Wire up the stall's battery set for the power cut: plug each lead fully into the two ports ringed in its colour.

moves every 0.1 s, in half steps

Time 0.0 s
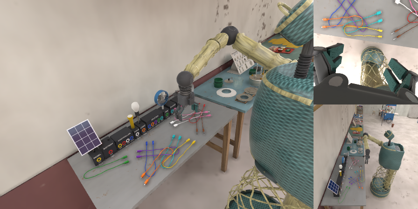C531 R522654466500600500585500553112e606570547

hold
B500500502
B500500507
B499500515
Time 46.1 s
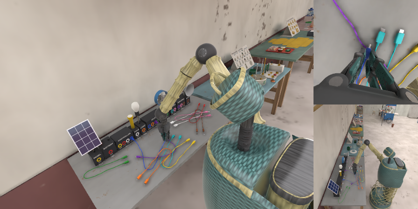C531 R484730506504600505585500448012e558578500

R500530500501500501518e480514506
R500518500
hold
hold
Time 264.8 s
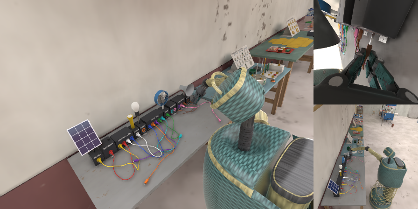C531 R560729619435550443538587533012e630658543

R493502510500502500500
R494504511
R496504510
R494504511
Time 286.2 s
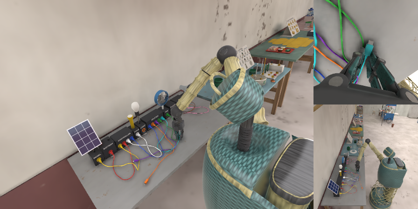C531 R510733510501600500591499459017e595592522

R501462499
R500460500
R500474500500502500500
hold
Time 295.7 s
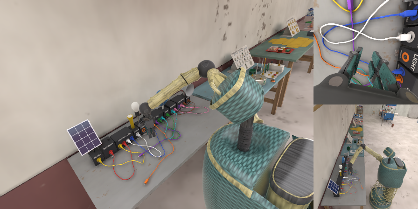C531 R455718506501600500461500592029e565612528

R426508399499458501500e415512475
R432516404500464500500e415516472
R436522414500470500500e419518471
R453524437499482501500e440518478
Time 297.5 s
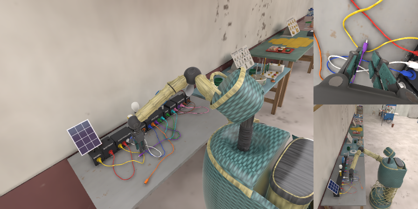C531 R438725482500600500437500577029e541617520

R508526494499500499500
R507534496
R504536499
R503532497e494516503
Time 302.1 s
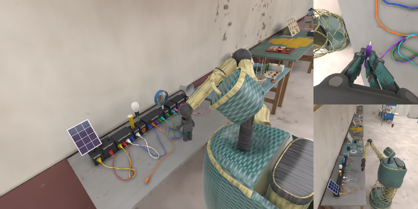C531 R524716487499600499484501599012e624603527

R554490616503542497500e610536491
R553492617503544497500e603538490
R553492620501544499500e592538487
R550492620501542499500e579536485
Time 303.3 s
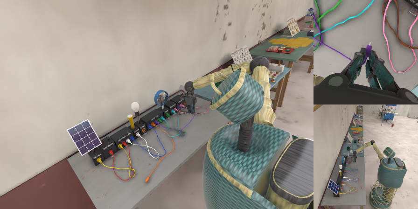C531 R542718566500600499567501575012e648619528

R462530620503524500500e420506533
R460532609503516500500e418514532
R458534596503510500500e420520530
R465526569
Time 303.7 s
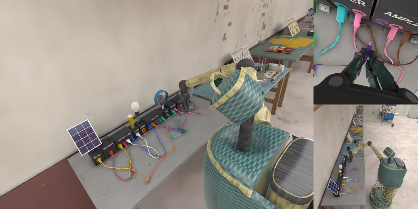C531 R533725590501600498576501565012e630622535

R476516544504502501500
R489506523
hold
R500500500
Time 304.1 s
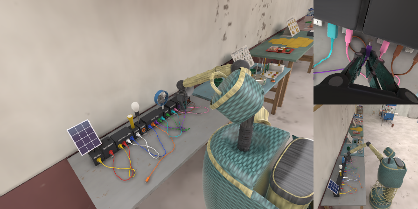C531 R530727596500600500576500565012e624623536

hold
hold
R496498504506500506500
R493500510514500511500
R494500509513500510500
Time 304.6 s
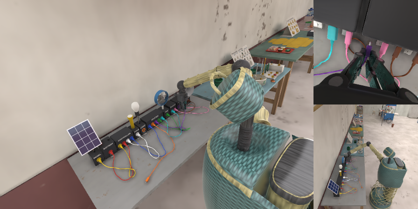C531 R529728597496600505576500564012e626623536

R493498507
R490498507
R492500506
R494498506
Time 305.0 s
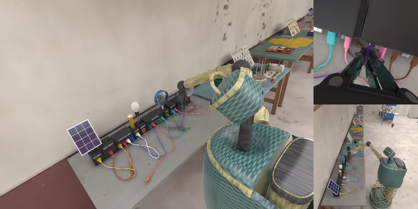C531 R528728598494600507577500564012e626623536

R493498507
R490498510
R489498511
R489500514e496510504
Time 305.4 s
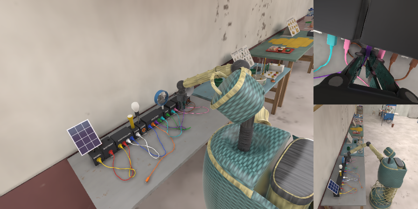C531 R528728599495600506576500565012e624623536

R487500516e496510504
R486500517
R485500516
R497500500501500501500
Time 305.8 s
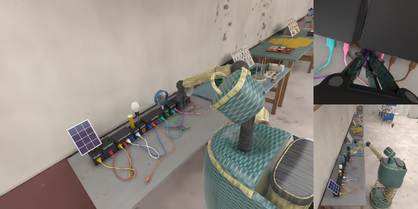C531 R527728600495600506576500565012e623624537

hold
hold
hold
hold
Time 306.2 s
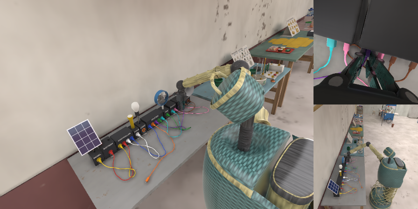C531 R527728600495600506576500565012e623624537

hold
R497500500503500503500
R499500499
hold
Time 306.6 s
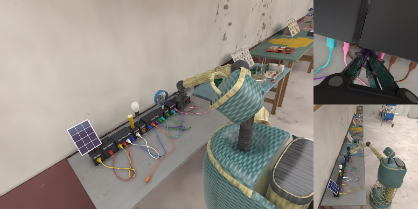C531 R527728600494600507576500565012e624624537

R497498500
R496498501
hold
hold
R499500499500500500500
hold
hold
hold
R499498499
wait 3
R499498499500500500512
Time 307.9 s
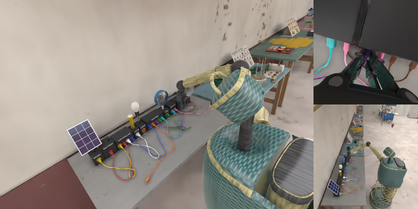C531 R527728600494600507577500564012e624624537

hold
hold
hold
R503496497500500500506
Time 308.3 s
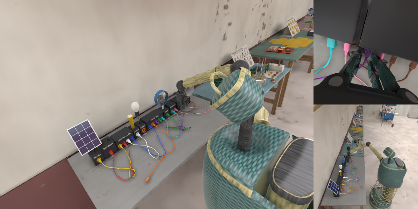C531 R527728600494600507577500564024e624624537

R506478491
R507462479501498501500
R494458449501492501500
R477466421500486500500e515476487
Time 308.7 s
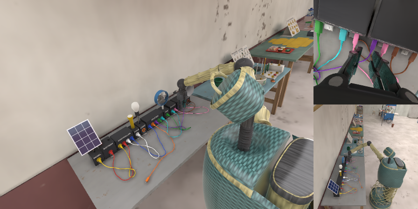C531 R527720592493600507574500567030e628620534

R458482400500478497500e500480492
R447496389497474497500e484480496
R441498383497468497500e475480497
R441500380499464499500e469482497
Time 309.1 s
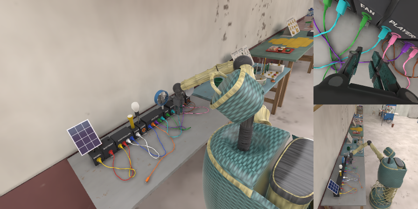C531 R515719568494600505558499582030e626615533

R443500382499462499500e465484499
R440498382497460497500e456484502
R443500384497458497500e449484500
R441502383496454499500e445486499
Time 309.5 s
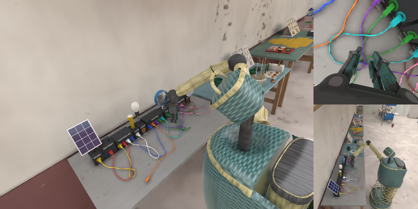C531 R504719545494600503534499594030e616611532

R441500383496454499500e439488499
R441498383499452499500e434488499
R443500384499452499500e426488498
R441500383497450497500e421490495
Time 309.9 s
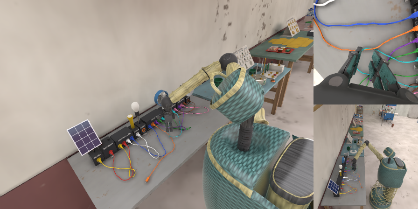C531 R490719516496600500493500600030e601607532

R441500383499450499500e415492492
R443500384500452497500e412492489
R443500384500452497500e407494484
R441500383499454499500e405496479
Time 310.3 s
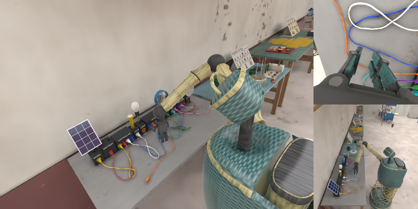C531 R478719490498600499457500590030e581605528

R441500383499456499500e401498475
R443500384499458499500e399500471
R441500386500458500500e399500465
R440500384500460500500e398502461
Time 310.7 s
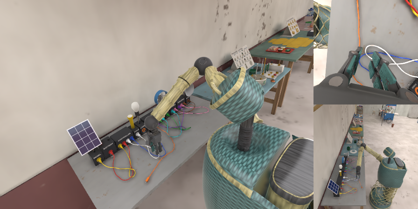C531 R465719464499600499430500572030e559604521

R443502384500466500500e398506455
R443506387500470500500e401510450
R446514390500472500500e401514447
R450522400500478500500e408518448
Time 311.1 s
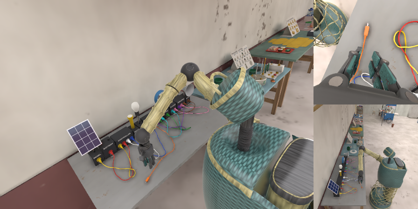C531 R453721439500600500416500554030e536606510

R464522428500486500500e433516459
R477518455499492501500e457516475
R489508480
hold
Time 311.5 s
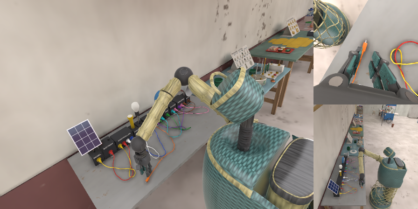C531 R449724430500600500413500550030e525608503

R500500500500500500500
hold
R501504501
R506516500
